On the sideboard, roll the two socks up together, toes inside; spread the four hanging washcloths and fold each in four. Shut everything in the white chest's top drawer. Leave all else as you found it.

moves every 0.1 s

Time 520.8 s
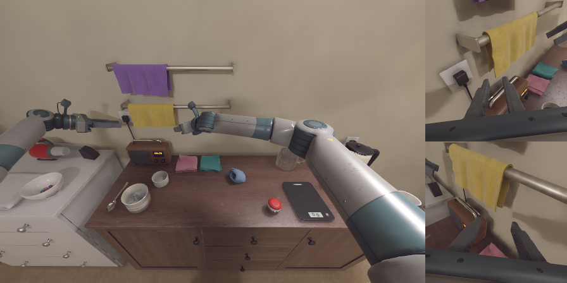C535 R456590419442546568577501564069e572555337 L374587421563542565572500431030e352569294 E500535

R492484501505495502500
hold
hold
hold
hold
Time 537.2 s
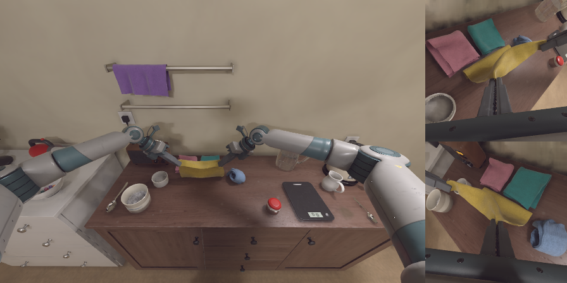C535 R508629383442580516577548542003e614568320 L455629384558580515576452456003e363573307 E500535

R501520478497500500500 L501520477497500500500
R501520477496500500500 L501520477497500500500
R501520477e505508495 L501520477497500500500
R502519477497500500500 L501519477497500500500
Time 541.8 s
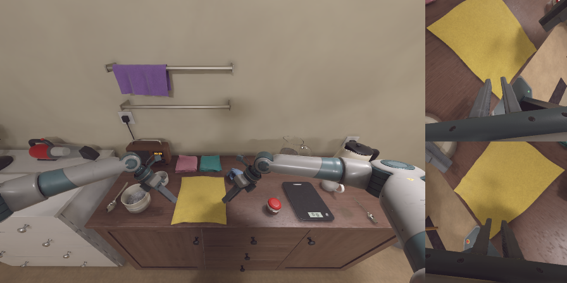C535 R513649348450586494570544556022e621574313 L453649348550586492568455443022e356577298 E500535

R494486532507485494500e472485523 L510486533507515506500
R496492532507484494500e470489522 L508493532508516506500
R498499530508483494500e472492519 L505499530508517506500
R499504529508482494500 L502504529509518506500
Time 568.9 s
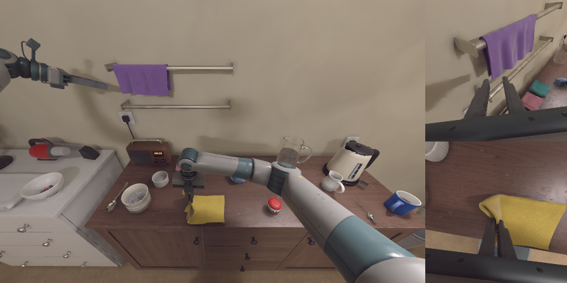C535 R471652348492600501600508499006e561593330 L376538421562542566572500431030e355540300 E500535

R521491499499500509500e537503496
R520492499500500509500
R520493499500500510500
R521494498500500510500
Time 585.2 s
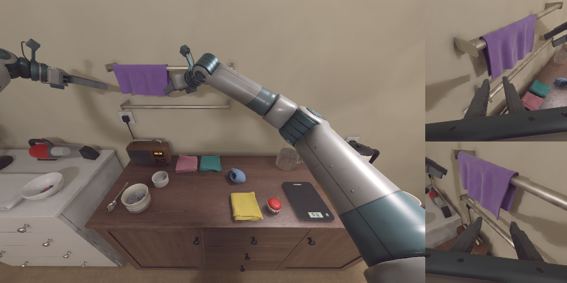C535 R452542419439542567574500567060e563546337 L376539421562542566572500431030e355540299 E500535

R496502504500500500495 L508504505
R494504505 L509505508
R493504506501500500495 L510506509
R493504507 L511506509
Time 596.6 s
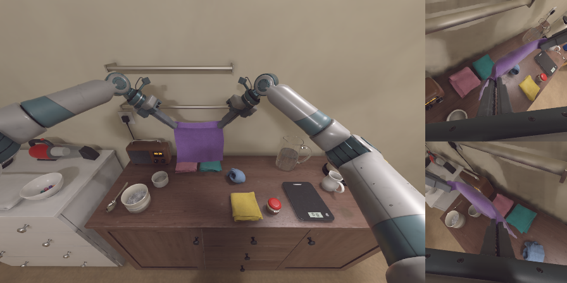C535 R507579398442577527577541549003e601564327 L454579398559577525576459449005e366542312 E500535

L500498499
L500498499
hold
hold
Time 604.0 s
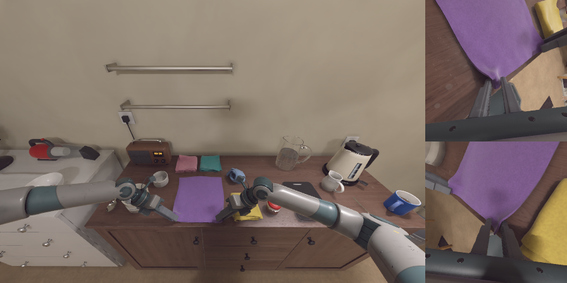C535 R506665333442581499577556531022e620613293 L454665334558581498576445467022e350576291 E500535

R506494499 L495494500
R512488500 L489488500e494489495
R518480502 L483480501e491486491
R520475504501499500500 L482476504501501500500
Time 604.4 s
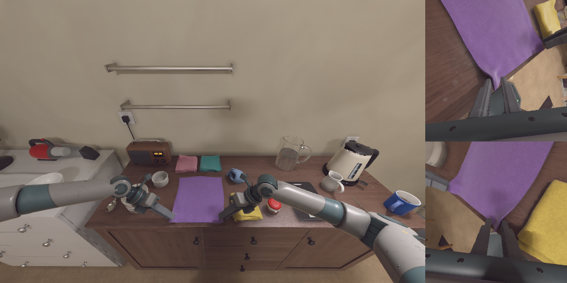C535 R510660334442581500577556531022e623611292 L449660334558581498577445467022e348573289 E500535

R514475512503494498500 L488476512503506502500
R505478520505489496500 L497478521505512504500
R496481528506485495500 L504480528506515505500
R493482530506484495500 L508481531506516505500
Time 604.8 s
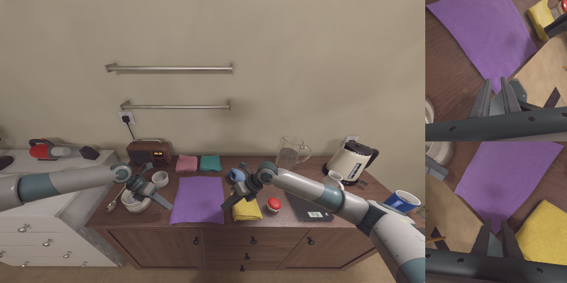C535 R511652342446584497574550545022e622605298 L448653342554584495573450453022e349570292 E500535

R491481531507484495500 L509481531506516505500
R492481530507484495500 L509481530507516506500
R492483531507484494500e473479532 L508483531507516506500e525489531
R493487532507484494500 L508486532507516506500e526490531
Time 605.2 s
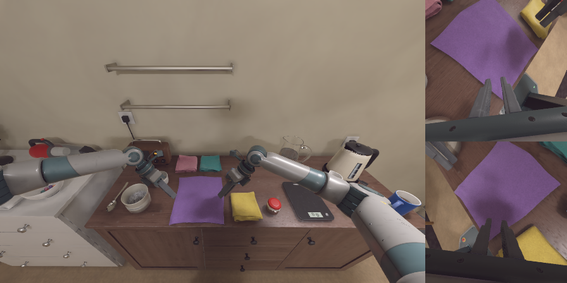C535 R508646353452588493566541563022e613598310 L451647354547588492565459435022e357567302 E500535

R495493531507483494500 L506493532508516505500e526492529
R498500530508483494500 L504500529508517506500e526499526
R499505528508482494500 L501505528508518506500e525502523
R500507529509482494500 L501507529508518506500e527501524
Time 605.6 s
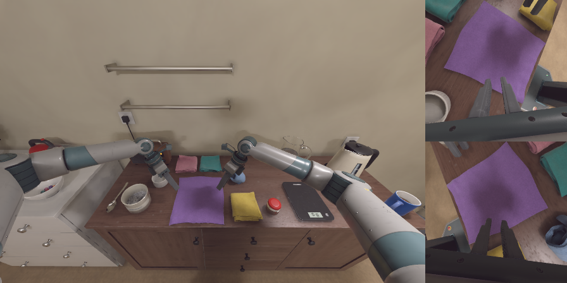C535 R507647364461591491553530580022e603593318 L453647364539592491551470419022e366566311 E500535

R500509530509482494500 L501509530509518506500e527503522
R501510531509482494500 L501509530509518506500e528502522
R501509531509482494500 L501509530509518506500
R501509531508482494500 L500510530509518507500
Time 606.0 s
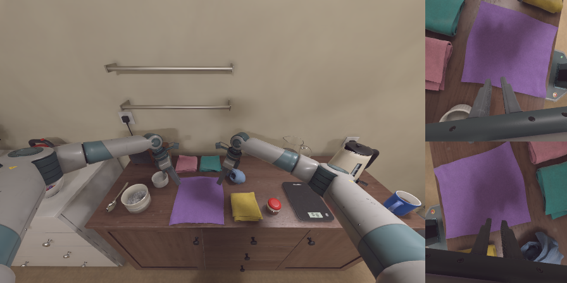C535 R508651375469595493534518592022e594590324 L453651376531595492532482407022e375566319 E500535

R500509531508482494500 L500509531509518507500
R500509532509482494500 L500509531508518507500
R500510531509483493500 L501509531508517506500
R500509530509483494500 L501509530508517506500
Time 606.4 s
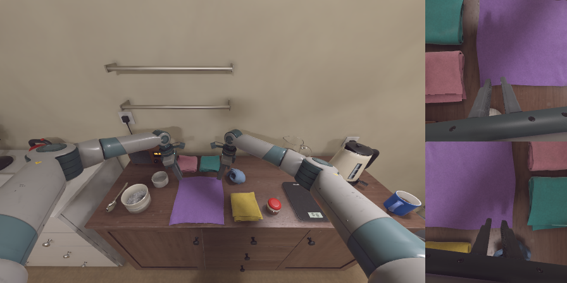C535 R508655387478597496513507599022e584587328 L453655387522597496511493401022e385567325 E500535

R500506525507486495500 L501507525507514505500
R501504518506489496500 L501505518506511504500
R501502510 L500502510
hold
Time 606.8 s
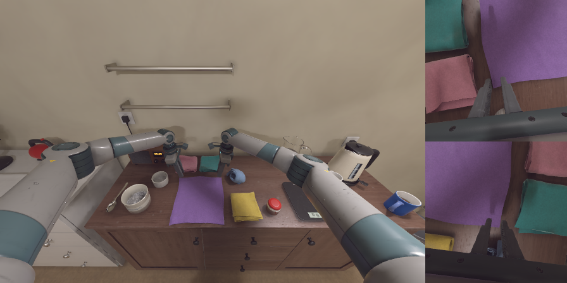C535 R508657394483598499501501600022e577585330 L453657394518598499499499400022e392569328 E500535

R500499500
hold
hold
R500503499500500500513 L501503499500500500513
R500507499 L501507498
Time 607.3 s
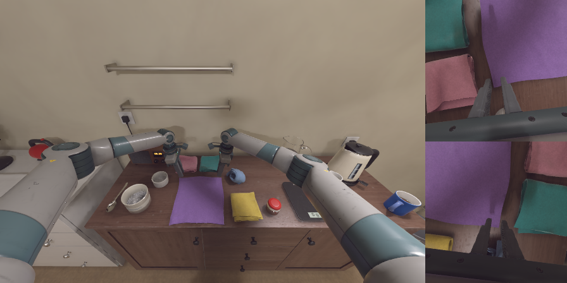C535 R508657394483598500501500600022e577585330 L453657394518598499499500400033e392569328 E500535

R500512499 L501512498
R501515499 L500514498501500500500e506508502
R501517499501500500500 L500516498e506507502
R501517498 L500516498e506509501
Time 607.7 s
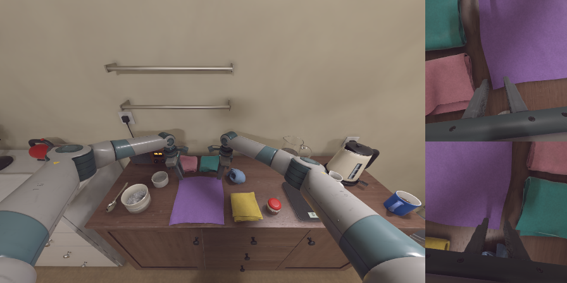C535 R508662394483598500501501600035e575588330 L453662394518598500499500400035e392571328 E500535

R501513499 L500513498
R501509499 L500510499
R501505499
hold
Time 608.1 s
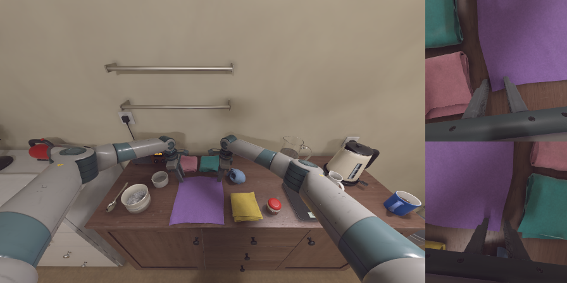C535 R508667394483599500501500600035e575590329 L453667394518598500499500400035e393573327 E500535

hold
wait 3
R500500499 L501501499
L501503499
R500501499 L502504498
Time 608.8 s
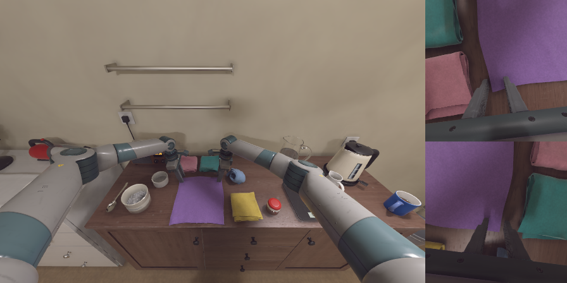C535 R508667394483598500501500600035e574590329 L453667394518598500499500400035e393574328 E500535

R500501499 L501504498
R500502498 L501504498
R500502498 L502505499
R500502499 L502506499
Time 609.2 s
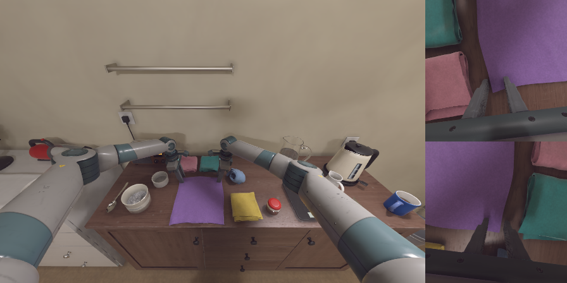C535 R507668394483598500501500600035e574591329 L453668394518598500499500400035e394574328 E500535

R500502500 L502507498
R500503500 L501506498
L501505498
L501504498
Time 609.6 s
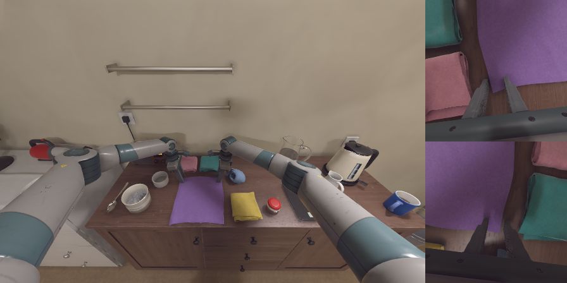C535 R507668395483599500501500600035e573591330 L453668394517598500499500400035e395575329 E500535

hold
R500502499
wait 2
R500501499501500500497 L501504498501500500497
R500501499501500500496
R500501500500500500497 L500504499501500500497
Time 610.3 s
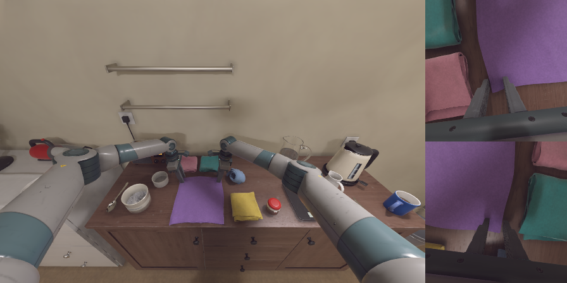C535 R507668394483599500501500600031e574591330 L453668394517599500499500400032e394575328 E500535

hold
R500501500500500500497 L500503499500500500497
hold
R501501500501500500497 L500504500500500500497
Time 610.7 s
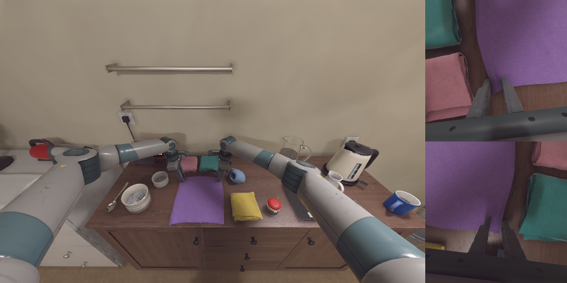C535 R507668394483599500501501600027e573591330 L453668394517599500498500400026e395575328 E500535

hold
R501502499501500501497 L500504499501500500497
hold
R500501499500500500497 L500503499501500500497
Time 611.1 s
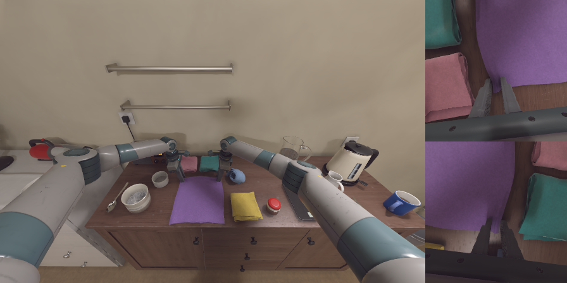C535 R507668394482598500501500600021e574591330 L453668394517599500498500400021e395575328 E500535

hold
R500501500500500500497 L500504500500500500497
hold
R501501500501500500497 L499504499501500500497
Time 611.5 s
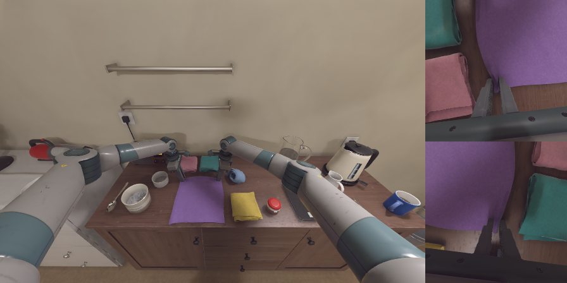C535 R507668394483598500501500600015e573591330 L454668394517599499498500400015e395575329 E500535

hold
R501502500500500500497 L499504499501500500497
hold
R501501500500500500497 L499504499500500500497
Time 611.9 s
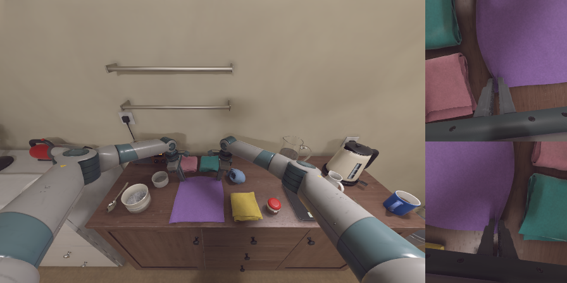C535 R507668394483598500501500600009e573591330 L453668394517599500498500400010e394575328 E500535

hold
hold
R501502499
hold
R501502499500501500496
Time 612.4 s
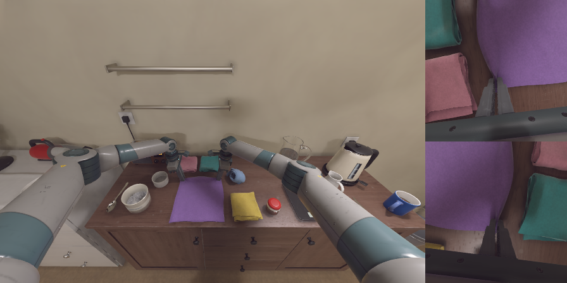C535 R507668394483598500501500600004e573591330 L453668394517598500498500400006e394575328 E500535

hold
hold
L499504499500499500497
hold
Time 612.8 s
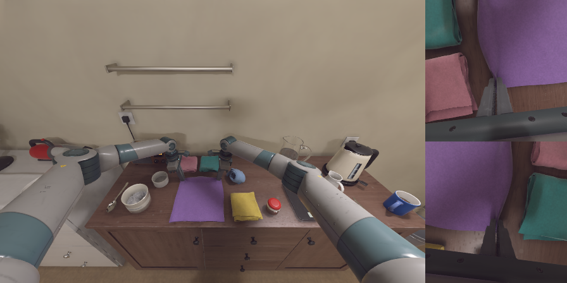C535 R507668394483598500501500600004e573591330 L453668394517598500499500400004e394575328 E500535

R500502499500500500506
hold
hold
L499504499501500500506
hold
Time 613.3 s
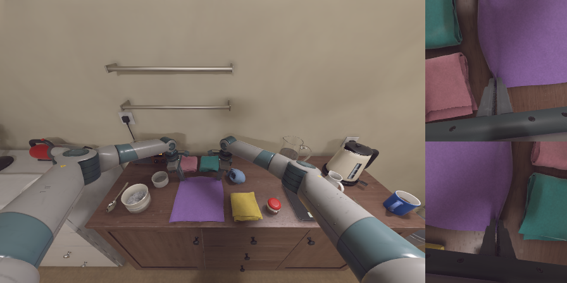C535 R507668394483599500501500600005e573591330 L453668394518598500499500400005e394575328 E500535

hold
hold
R501498497501500500500 L500501496
R501493493502499501500 L500496493
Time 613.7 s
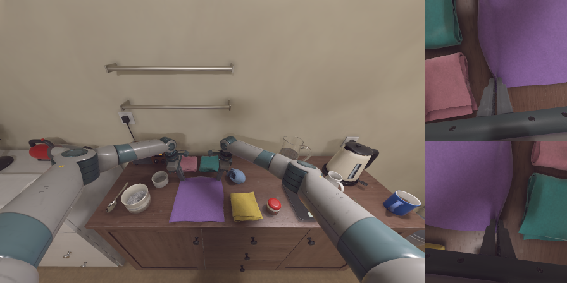C535 R507668394483599501501500600005e574591329 L453668394518598501499501400004e394575328 E500535

R501487490503499501500 L500490489501500500500
R501482487503500501500 L500484486502500500500
R500480484503500501500 L500480484503500499500
R501481483504500501500 L500480483504501499500
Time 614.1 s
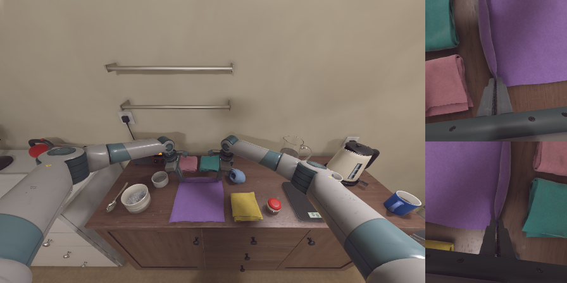C535 R507662389482598505501495600005e581590328 L453663389518598504499504400004e388572325 E500535

R501482482504500501500 L500482483504501499500
R501483482504500502500 L500484482504500499500
R501484482504500502500 L500483482504500498500
R500484482504500501500 L500483482505500498500
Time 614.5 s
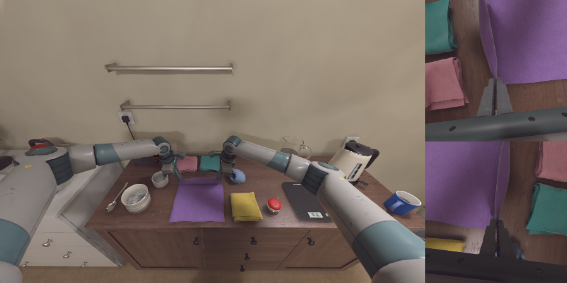C535 R507656383480597511501490599005e589589326 L453657383520598509499509400004e380568321 E500535

R500485481505500501500 L501484481505500498500
R500486480505499501500 L501486480505500499500e484492490
R501489479506499502500 L500489479506501499500e485493490
R501490479506499502500 L501490479506501499500
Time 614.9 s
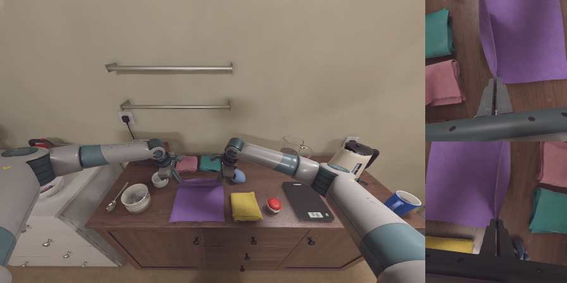C535 R507651376479596517501482598004e595589324 L453652376521596516498517401004e373565317 E500535

R501491478506500502500 L501491478506501498500
R501491478506500501500 L500491477506500498500
R501492478507500501500 L500492477507500498500
R501493478507499501500 L500493478507500499500
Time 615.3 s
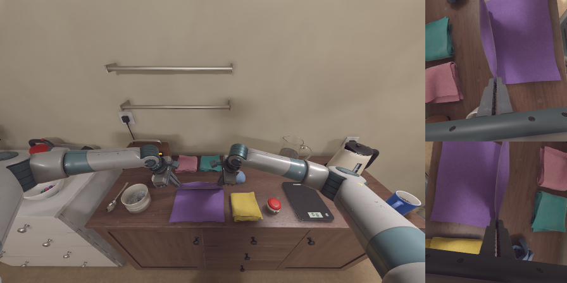C535 R507649369477594525501474597004e601590321 L453649368523594524499525403004e366564312 E500535

R501496477507499502500 L500496478507501499500
R501498478508499502500e512505492 L501499478508501499500
R501501478508500502500 L500502477508501499500
R501503478508500501500 L501503477508500499500
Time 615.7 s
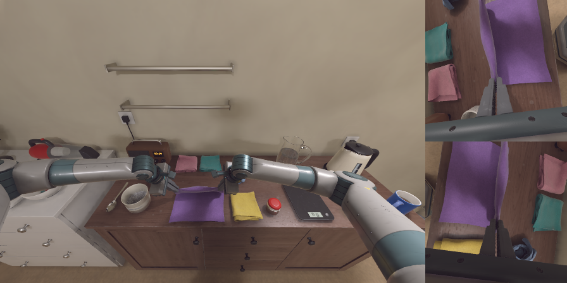C535 R507648361475591534501465594004e606592317 L453649360525591533498534406004e361566307 E500535

R500505477508499501500 L500504478508500498500
R501505478508499501500 L501504478508501498500
R501505478508499502500 L500505478509501498500
R501506478508499502500 L501506478508501499500e492514486
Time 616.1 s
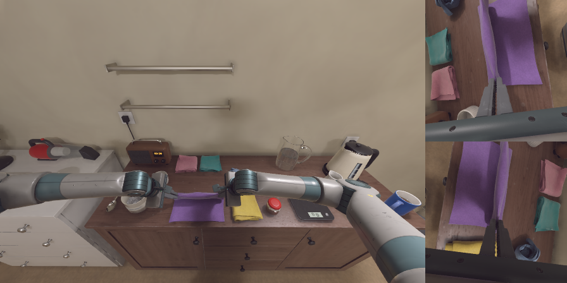C535 R507650353473586543501456590004e609597313 L453651353527587542499544410004e356571301 E500535

R500508479508499501500 L500508479508500499500e493513487
R501511481507500501500 L501510480507500499500e494514488
R501513481507500501500 L500512481507500499500
R501513482507500501500 L500513481506501499500
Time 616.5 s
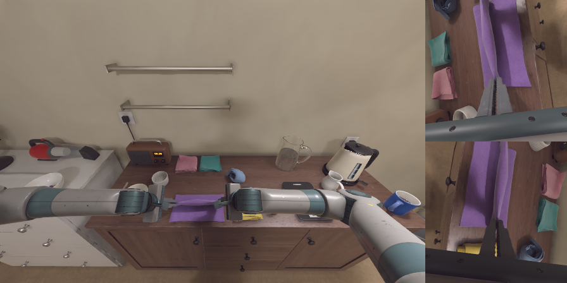C535 R507655347472582550501448585004e611603309 L453655346529582549499552414004e354577296 E500535

R501513482507499501500 L500513482507501499500
R501513482506499501500 L501513482506501499500
R501515482 L501515482
R501516483 L500516483
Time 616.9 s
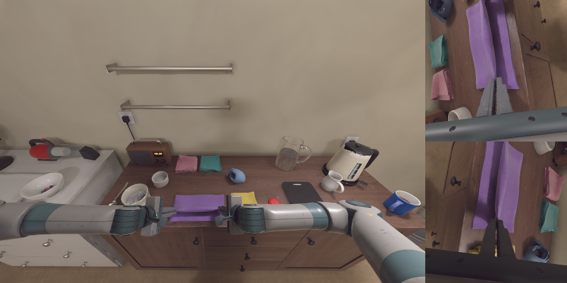C535 R507660341471578555501443582004e612610303 L453661340530579554499557418004e352583291 E500535

R501514486500500501500 L500514486500500499500
R501510490 L500510489
R501506494 L500506493
hold
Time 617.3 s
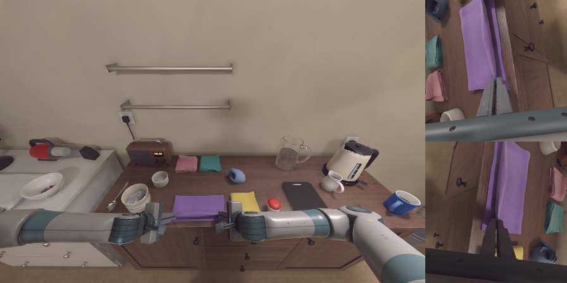C535 R507664338470578555501443582004e612613300 L453664337531579553499556417004e352587288 E500535

R501500498
hold
hold
R500496499500500500522 L500496499500500500522
R500494499 L500493499
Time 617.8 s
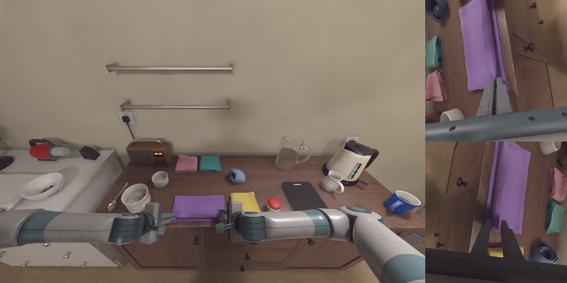C535 R507663337470578555501443582026e612613300 L452664336531579553499556417019e351587288 E500535

R500494499
hold
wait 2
R502498497 L500497497500501500500
R503497494500499501500 L499496493
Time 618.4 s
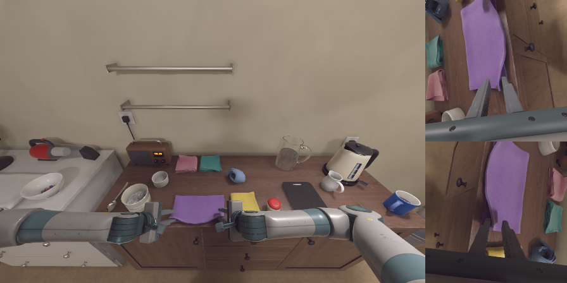C535 R507662337470578555501443582026e612613300 L452663336531579553499556417026e351586288 E500535

R505495489 L497495489501501499500
R506494487500499501500 L496494486501501499500
R507493487499499502500 L494493487500502498500
R508491489497498503500 L493491489497502497500
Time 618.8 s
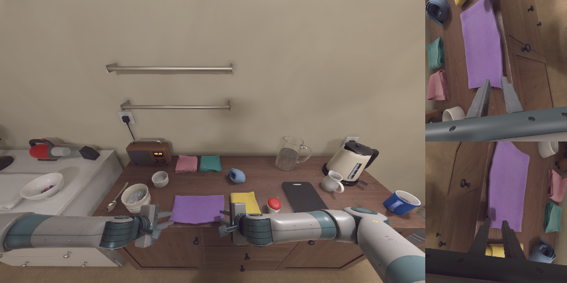C535 R509660333468578554501443582026e615612298 L451661332533578553498557418026e348584284 E500535

R509490491495498504500 L492489491495502496500
R508488492495497504500 L493488492495502496500
R508489494495498503500 L494489494496502497500
R506491496496498503500 L496492495496502498500
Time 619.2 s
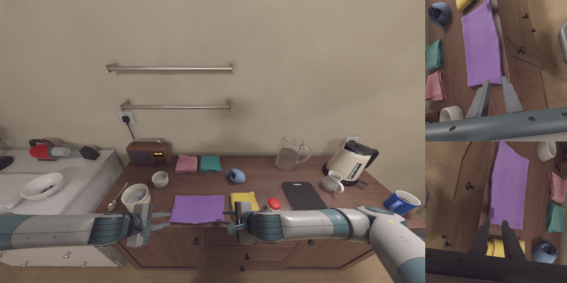C535 R512657331463579548501448586026e621607297 L448657330538579548499552414026e344578279 E500535

L498495498
L499497499499501499500
hold
L500499499
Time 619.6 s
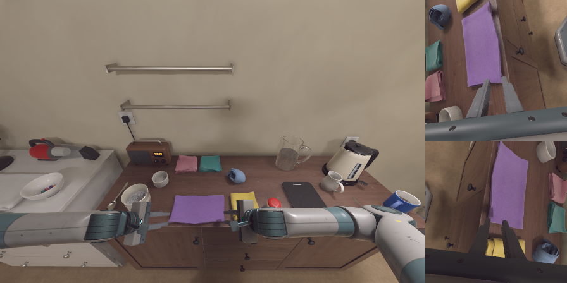C535 R513656330461580546501450587026e623606296 L447656329540580545498550413026e342576278 E500535

hold
R501499499500500500512 L500498499500499500500
R500497503500500499500 L495491500500497499500
R499494508499501499500 L488482501499494498500
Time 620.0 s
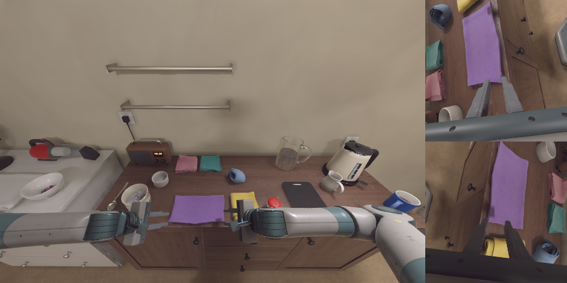C535 R513655330461580546501450587038e623605296 L447655329539580546500550413026e342576277 E500535

R498491515498501498500e493487517 L479471503498491497500
R498489520498502497500 L473464503498489496500
R497488522497502497500 L469460504498488495500
R495489520497502497500 L467461504498487495500
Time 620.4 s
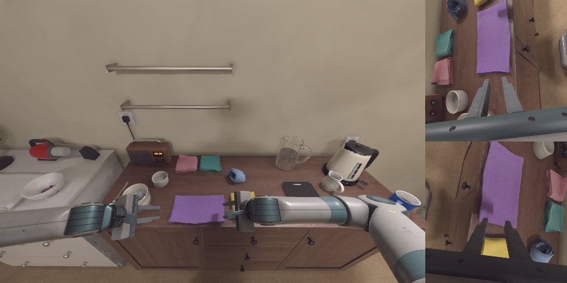C535 R512652337465582544501453588038e620601303 L438644331537579549513547413026e337567268 E500535

R492491515495506498500 L465467505498487495500
R488494510493510498500 L463474505498486495500
R485497506491515498500 L460480505498485494500
R482498505490517498500 L457482505498484494500
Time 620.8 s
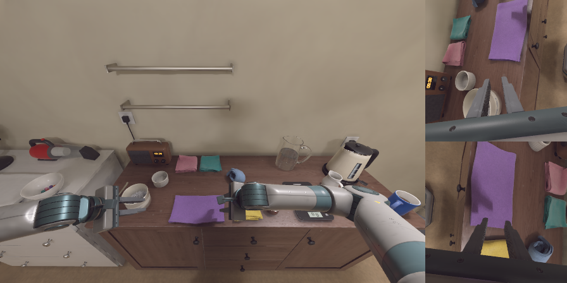C535 R508650342471587541510460591038e611600310 L424634333534578553531543415026e332560254 E500535

R480499503490518499500 L456483506498484494500
R480499503490518499500 L455482506498485494500
R480499502490518499500 L455482506497485494500
R480498502490518498500 L454482506497484494500
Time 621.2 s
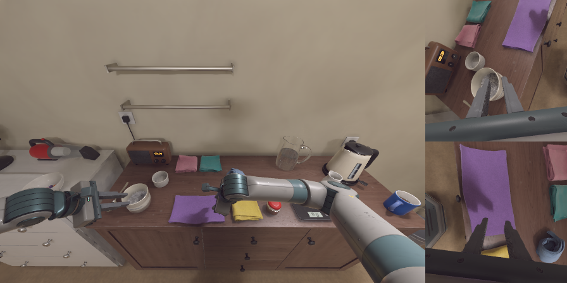C535 R501650344481592534530472591038e597602317 L408628336529578556550537422026e330555239 E500535

R480498502489518498500 L454483506497484494500
R479498502489518498500 L454483505498484494500e499494473
R479498502490518499500e461499512 L454483505498484495500e501497476
R478498501490518499500e464493513 L455483505498484495500e501499479
